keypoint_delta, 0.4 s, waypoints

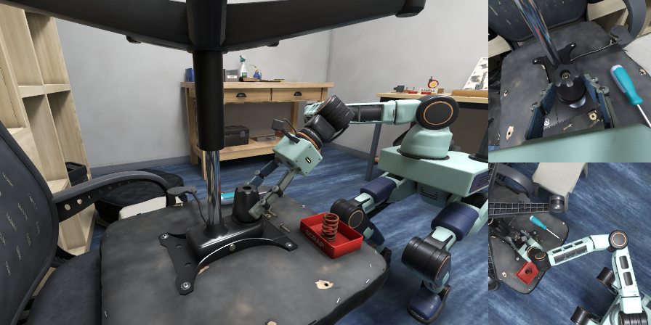R 19 264 484, -69 68 -24, -35 -2 94, 66. Base. Camera 886, 0 33 94, 100 0 0

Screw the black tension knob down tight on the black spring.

R500501462451497575522499569 B500500500
